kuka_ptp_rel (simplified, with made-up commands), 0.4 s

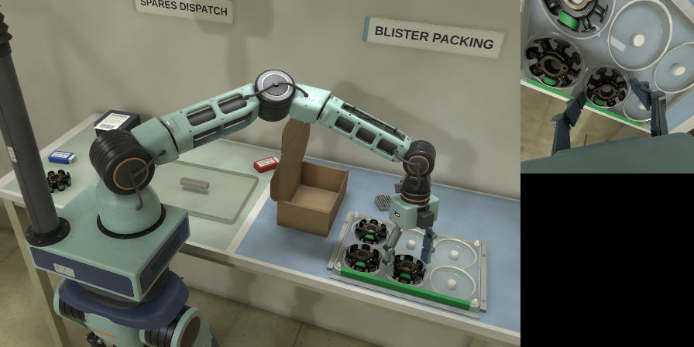R joints 36 76 -61 64 57 66 45, 283 -597 41, -11 -10 -99, 71 -71 -1, 99. Torso joints 419. Base. Camera -660 -565 897, 77 29 -56, 36 -93 1

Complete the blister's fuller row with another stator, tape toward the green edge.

PTP_REL {A1 -1.33, A2 -2.83, A3 -0.13, A4 4.03, A5 -0.49, A6 -0.26, A7 -2.42}
